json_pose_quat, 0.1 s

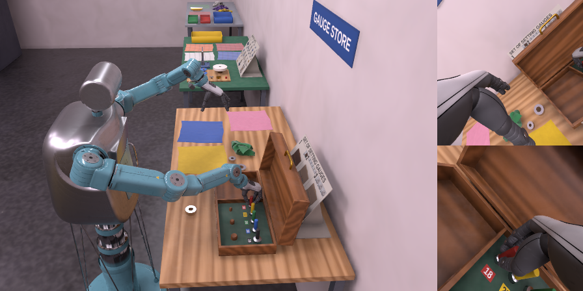R 653 -21 61, 0 0 -100, 99 15 0, 8, tips 15 31 124, 24 53 125, 6 54 125. L 507 276 383, 0 0 -100, -100 0 0, 96, tips 15 12 123, 21 -106 124, 4 -106 125. Base. Camera 416 -1245 1143, 6 84 -53, 100 -7 0
{"right": {"position": [0.653, -0.021, 0.061], "rotation": [0.001, 0.651, 0.759, 0.000], "gripper": 0.008, "thumb": [0.015, 0.031, 0.124], "index": [0.024, 0.053, 0.125], "middle": [0.006, 0.054, 0.125]}, "left": {"position": [0.507, 0.276, 0.383], "rotation": [0.000, 0.708, -0.707, 0.000], "gripper": 0.096, "thumb": [0.015, 0.012, 0.123], "index": [0.021, -0.106, 0.124], "middle": [0.004, -0.106, 0.125]}, "base": [0.000, 0.000, 0.000]}

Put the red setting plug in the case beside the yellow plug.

{"right": {"position": [0.653, -0.021, 0.059], "rotation": [0.000, 0.651, 0.759, -0.001], "gripper": 0.009, "thumb": [0.015, 0.030, 0.124], "index": [0.024, 0.055, 0.125], "middle": [0.006, 0.056, 0.125]}}
